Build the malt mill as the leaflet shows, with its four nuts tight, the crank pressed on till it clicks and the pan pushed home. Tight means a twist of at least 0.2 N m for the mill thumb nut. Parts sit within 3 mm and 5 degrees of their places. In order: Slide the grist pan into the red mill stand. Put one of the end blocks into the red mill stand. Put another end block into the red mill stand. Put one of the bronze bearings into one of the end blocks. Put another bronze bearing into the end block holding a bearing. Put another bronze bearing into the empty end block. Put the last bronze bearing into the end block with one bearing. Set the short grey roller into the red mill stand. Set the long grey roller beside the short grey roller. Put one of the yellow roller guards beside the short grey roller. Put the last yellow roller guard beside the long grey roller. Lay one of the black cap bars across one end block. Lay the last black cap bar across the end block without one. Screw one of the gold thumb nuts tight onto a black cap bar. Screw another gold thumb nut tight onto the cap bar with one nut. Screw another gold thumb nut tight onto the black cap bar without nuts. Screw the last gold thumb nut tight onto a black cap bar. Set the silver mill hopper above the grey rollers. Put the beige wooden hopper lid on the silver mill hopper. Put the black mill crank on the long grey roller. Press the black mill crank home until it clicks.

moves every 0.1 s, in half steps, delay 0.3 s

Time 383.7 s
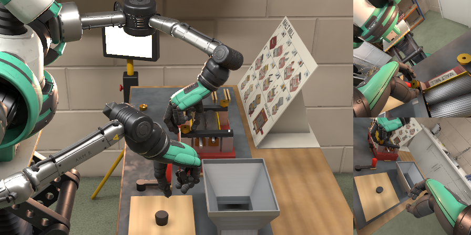C529 R498666476500600500580500560018t515531624i523563625m506564625r490540566l479539560e413632411 L505679561501600498599499512032t514477624i524430626m506431625r490459560l478459554e473625620

L500498502500380502500r500500502e442496592
L498498502498374502500l501500501
L498498500498374502500r500499501l501500501e424486587
L498500500498376500500r500499501
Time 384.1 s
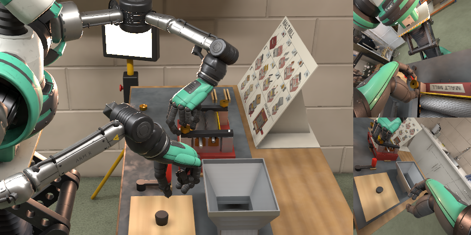C529 R498666476500600500580500560018t515531624i523563625m506564625r490540566l479539560e413632411 L505679561501600499582500558031t515476624i523430626m507430625r490461564l478460558e469625630

L500498500498388500500e438460554
L498498500496404500500
L500498500498414500500
L498500498498418500500
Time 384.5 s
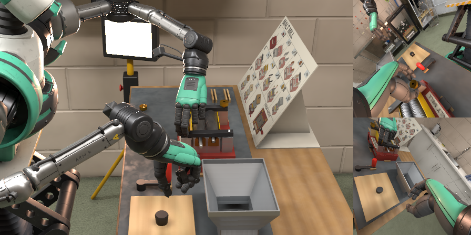C529 R498666476500600500580500560018t515531624i523563625m506564625r490540566l479539560e413631411 L505679561501600500507500600031t515476624i523430626m507430625r490460566l479461559e455623647

L498500498500418502500e491498507
L498498498500420502500e504528500
L500500500500408502500e519548489
L502500500502392500500
